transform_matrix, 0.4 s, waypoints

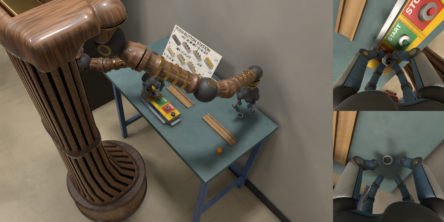R 724 -563 86, 0 -1 -100, 94 -33 0, 56, tips 0 -38 179, 37 0 179, 0 37 179, -37 0 179. L 407 -106 78, 0 0 -100, -28 -96 0, 36, tips 0 28 179, 27 0 179, 0 -27 178, -28 1 179. Base. Camera -389 -1063 1458, 43 45 -78, 73 -68 1
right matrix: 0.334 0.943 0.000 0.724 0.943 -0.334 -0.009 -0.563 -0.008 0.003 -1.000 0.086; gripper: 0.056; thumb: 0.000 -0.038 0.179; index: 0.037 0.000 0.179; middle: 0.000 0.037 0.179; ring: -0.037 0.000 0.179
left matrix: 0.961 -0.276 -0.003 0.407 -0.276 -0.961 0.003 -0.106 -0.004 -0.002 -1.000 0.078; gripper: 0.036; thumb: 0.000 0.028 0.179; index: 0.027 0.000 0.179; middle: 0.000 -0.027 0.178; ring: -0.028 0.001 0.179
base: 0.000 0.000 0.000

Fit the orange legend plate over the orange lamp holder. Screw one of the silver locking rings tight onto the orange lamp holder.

right matrix: 0.334 0.943 0.000 0.724 0.943 -0.334 -0.010 -0.563 -0.009 0.003 -1.000 0.086; gripper: 0.057; index: 0.038 0.000 0.179; middle: 0.000 0.038 0.179; ring: -0.038 0.000 0.179
left matrix: 0.521 -0.854 -0.002 0.407 -0.854 -0.521 0.006 -0.106 -0.006 -0.001 -1.000 0.078; gripper: 0.020; thumb: 0.000 0.017 0.174; index: 0.012 0.000 0.171; middle: 0.001 -0.013 0.172; ring: -0.013 -0.001 0.171
